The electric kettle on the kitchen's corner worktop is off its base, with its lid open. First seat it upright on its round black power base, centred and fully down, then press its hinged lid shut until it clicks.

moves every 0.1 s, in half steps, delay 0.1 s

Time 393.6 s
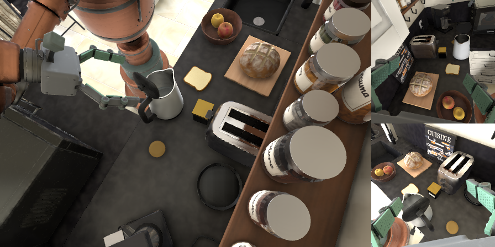C572 R460609312575563520538484409138e353629321 L544594446486548413416541536138e517634544

hold
R512504505506500500500
R531512514514498501500
R560524526524498504500
R587536538535496508500
R605542549543498511500
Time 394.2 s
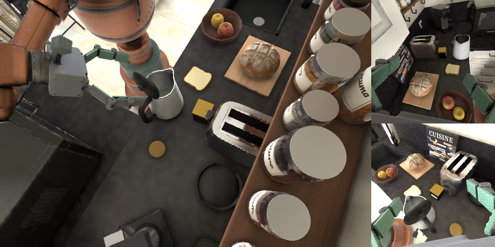C572 R465611314574562526539492408138e357627320 L544594446486548413416541536138e517634544

R614544559547500513500
R615544567547504517500
R611542573545508521500
R605540579542512525500
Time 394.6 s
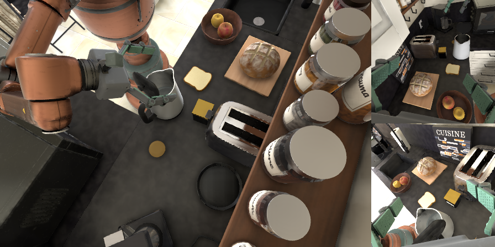C572 R484618324569559542539519410138e367621316 L544594446486548413416541536138e517634544

R600538586536514530500
R588534587530516532500
R574530583524518533500e556400492
R561526578520520531500
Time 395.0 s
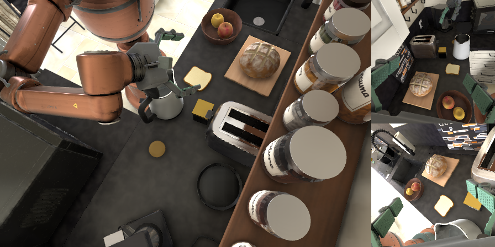C572 R500625337561561550527543414138e377607313 L544594446486548413416541536138e517634544

R547522571514522529500
R538518566510522529500e554462497
R532516564506524530500e560498492
R528516568504526534500
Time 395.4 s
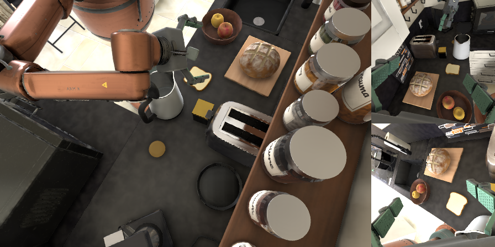C572 R507628349556568548508553416138e386598312 L544594446486548413416541536138e517634544

R521516571500528536500
R513516571496532538500
R502516568492532537500
R494516561488534537500
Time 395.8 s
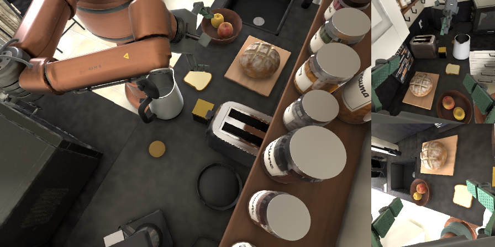C572 R511631360548578540484552416138e399600311 L544594446486548413416541536138e517634544

R485514551486536533500
R479514543482536531500
R472514536480538529500
R466516530480538527500
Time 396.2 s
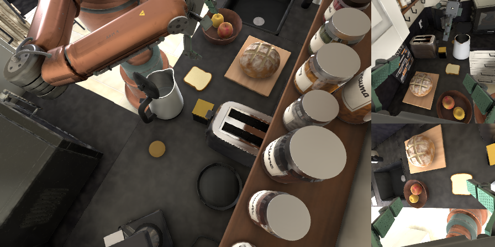C572 R509634369538589524458540419138e411599313 L544594446486548413416541536138e517634544

R459516523478538526500
R453518515475538522500e549476513
R446518507473538520500e543472513
R442520500473540518500
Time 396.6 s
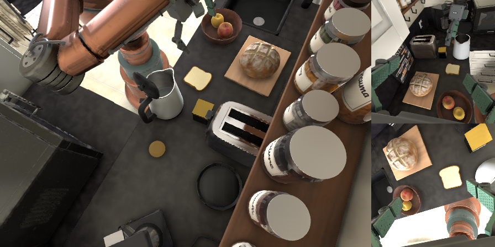C572 R502637372529596505437523426138e420595315 L544594446486548413416541536138e517634544

R437522494473540514500
R433526484471540512500
R428528475468540508500
R424530465468540504500
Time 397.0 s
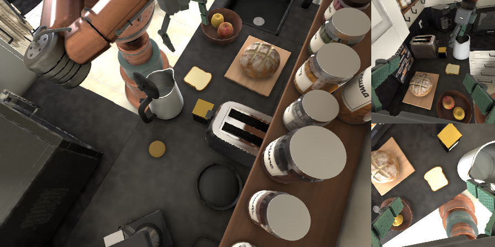C572 R492641371520597484420507440138e424592316 L544594446486548413416541536138e517634544

R419532457468538500500e488484501
R416534447468538496500e470470498
R416536437468538494500e460466497
R413538429469536490500
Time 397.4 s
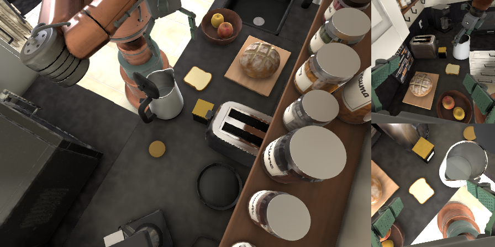C572 R479646364515592463409498459138e420589316 L544594446486548413416541536138e517634544

R419538431471532490500
R432532440477524489500
R451522455483518491500
R472512474
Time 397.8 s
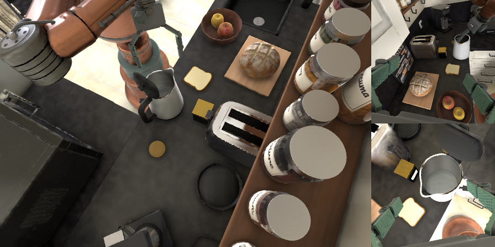C572 R467652353513584447403499475138e412588315 L544594446486548413416541536138e517634544

hold
hold
hold
R501518488
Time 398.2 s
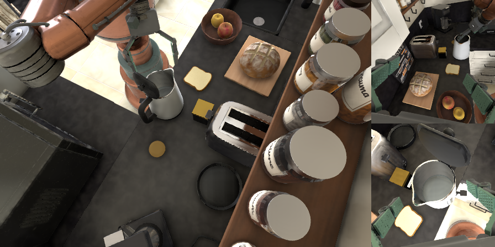C572 R464653350513582444402500479138e410588314 L544594446486548413416541536138e517634544

R504538474
R505566456
R508580443
R508584439
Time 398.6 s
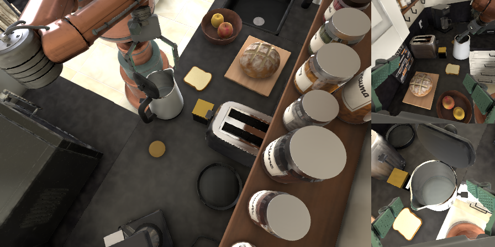C572 R465660346512582444402500479138e406590313 L544594446486548413416541536138e517634544

R510578443
R509568453
R508556461
R504542472
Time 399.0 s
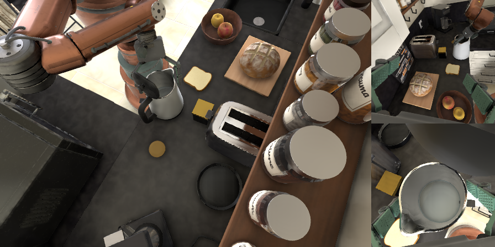C572 R467673337512582444402500479138e402593313 L544594446486548413416541536138e517634544

R505528482
R501514490
hold
hold
